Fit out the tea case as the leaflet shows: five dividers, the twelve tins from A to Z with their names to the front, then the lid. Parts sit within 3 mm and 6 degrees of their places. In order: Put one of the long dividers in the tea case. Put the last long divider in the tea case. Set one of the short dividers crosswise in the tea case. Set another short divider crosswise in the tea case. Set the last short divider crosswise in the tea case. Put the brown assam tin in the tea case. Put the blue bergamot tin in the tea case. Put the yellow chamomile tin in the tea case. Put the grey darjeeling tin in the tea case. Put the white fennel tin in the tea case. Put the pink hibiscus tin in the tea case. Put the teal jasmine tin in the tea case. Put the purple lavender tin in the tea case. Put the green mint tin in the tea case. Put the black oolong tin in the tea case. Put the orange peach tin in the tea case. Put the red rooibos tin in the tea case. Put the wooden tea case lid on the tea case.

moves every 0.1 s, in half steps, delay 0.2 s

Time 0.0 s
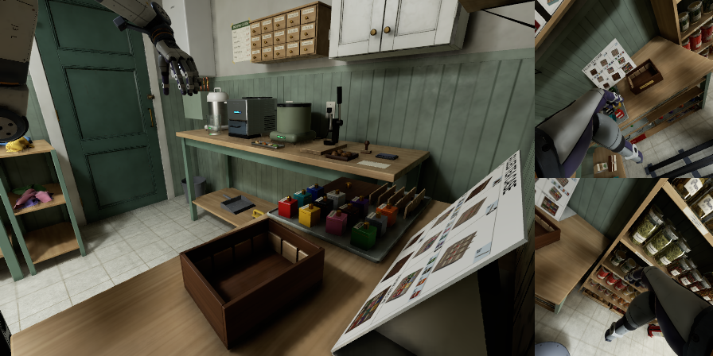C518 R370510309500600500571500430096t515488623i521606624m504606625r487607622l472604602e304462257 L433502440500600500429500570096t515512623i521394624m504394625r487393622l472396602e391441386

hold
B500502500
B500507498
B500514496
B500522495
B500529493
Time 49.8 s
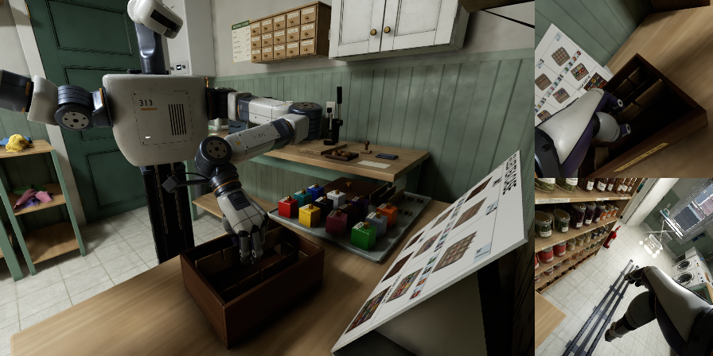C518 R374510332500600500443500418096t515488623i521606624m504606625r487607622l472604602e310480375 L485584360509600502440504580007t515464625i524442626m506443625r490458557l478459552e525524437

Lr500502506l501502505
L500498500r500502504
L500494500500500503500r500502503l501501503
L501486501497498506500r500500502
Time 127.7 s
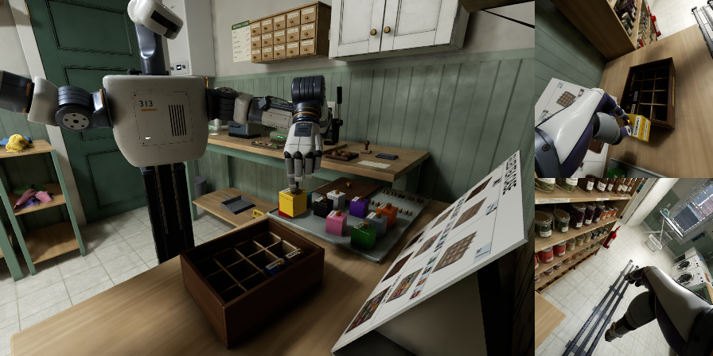C518 R374509332500600500443500418096t515488623i521606624m504606625r487607622l472604602e310481375 L509553375500600501523499597002t515467625i516443627m507456566r490458559l478459554e540532468

L449504394499502499500
L452510399e453492408
L458520410e456494427
L470522430
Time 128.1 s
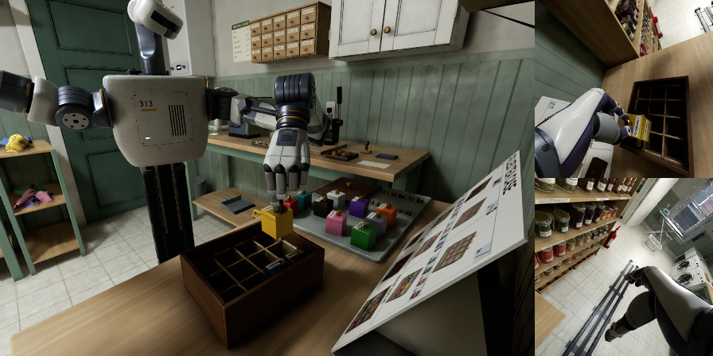C518 R374509332500600500443500418096t515488623i521606624m504606625r487607622l472604602e310481375 L499553354500600501524499597002t515467625i516443627m507456566r490458559l478459554e530532447

L479520452
L489512473
hold
hold
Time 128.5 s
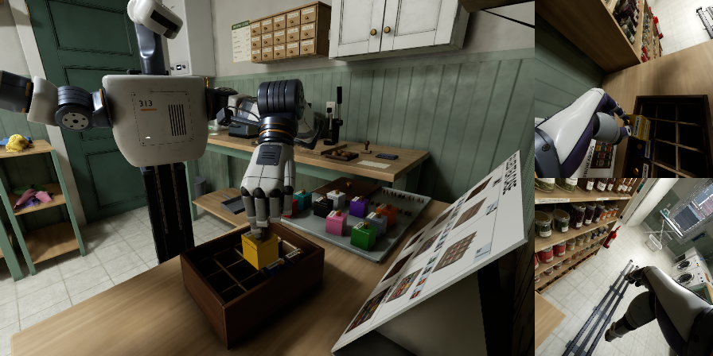C518 R374510332500600500443500418096t515488623i521606624m504606625r487607622l472604602e310481375 L493557341500600501524499597002t515467625i516443627m507456566r490458559l478459554e524531438

hold
hold
hold
hold
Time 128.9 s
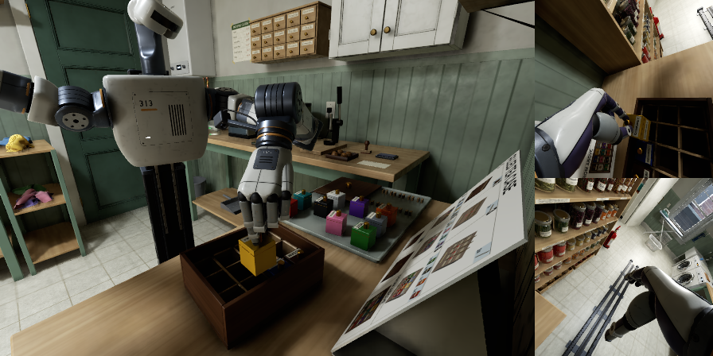C518 R374510332500600500443500418096t515488623i521606624m504606625r487607622l472604602e310481375 L493558340500600501524499597002t515467625i516443627m507456566r490458559l478459554e524532438

hold
L501506501497500503500
L501514501496500504500
L501530501496498504500
L501542501496498504500
L501556501
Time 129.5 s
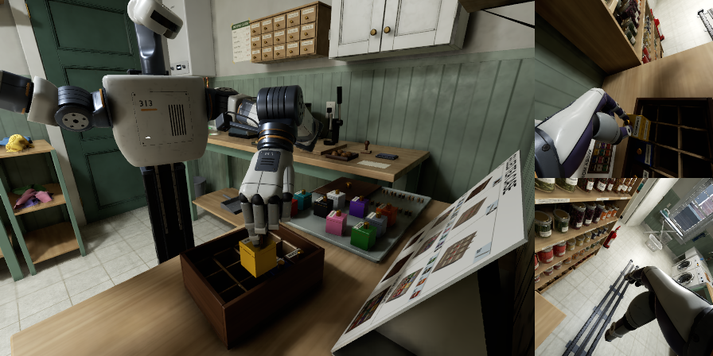C518 R374510332500600500443500418096t515488623i521606624m504606625r487607622l472604602e310481375 L493560340498600499524502597002t515467625i516443627m507456566r490458559l478459554e525534440

L500562500499500501500
L500560500
L500550500
L500536500
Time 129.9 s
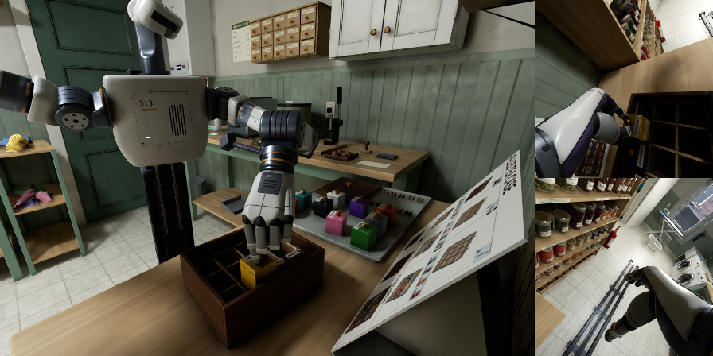C518 R374510332500600500443500418096t515488623i521606624m504606625r487607622l472604602e310481375 L493571340497600497523503597002t515467625i516443627m507456566r490458559l478459554e524541442

L500524500
hold
L500504500
hold
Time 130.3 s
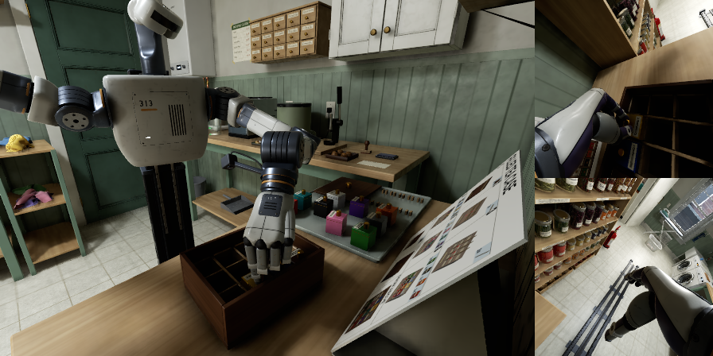C518 R374510332500600500443500418096t515488623i521606624m504606625r487607622l472604602e310481375 L493578340497600497523503597002t515467625i516443627m507456566r490458559l478459554e523543443

hold
L499498501t501496499i501504499
Lt501500500i500500501
L500496500t500502500i500498500
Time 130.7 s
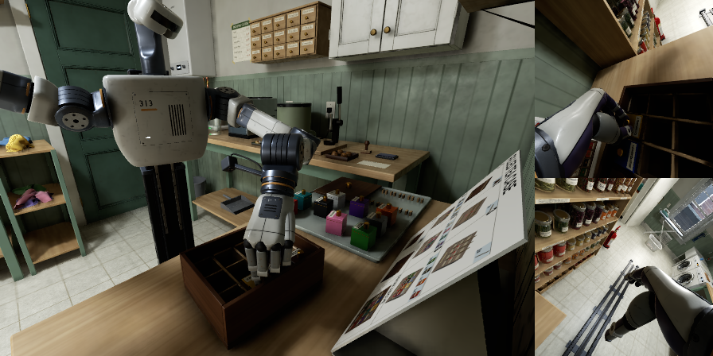C518 R374510332500600500443500418096t515488623i521606624m504606625r487607622l472604602e310481375 L493578340497600497523504597002t515467625i516443627m507456566r490458559l478459554e523543443

L500492500t499504500i499496499
L500476500t499506500i498489500m500500502r500500502l500500501
L503458503t500504499i499489499m500500505r500500503l501502503
L516444512t500499500i500497499m500500502r500500503l501501503
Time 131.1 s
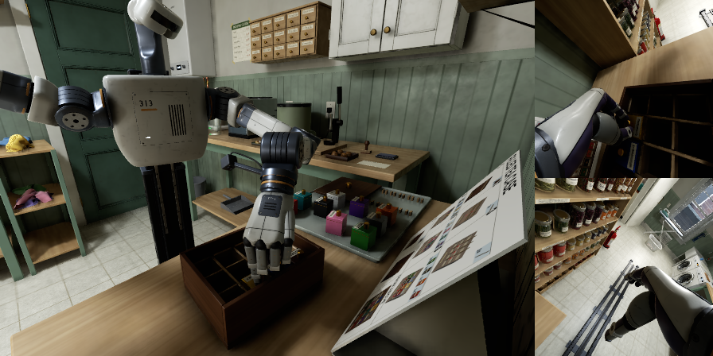C518 R374510332500600500443500418096t515488623i521606624m504606625r487607622l472604602e310481375 L493576340497600497523503597008t515471625i515439627m507456566r490458559l478459554e524542443

L532446525t500499500i500500499m500500502r500500503l501501503
L555464541500498500500i500501499m500500502l500500502e535482542
L572486555501496499500m500499503r500500502l500500502e541490561
L585498567501494499500m500500502e543494574
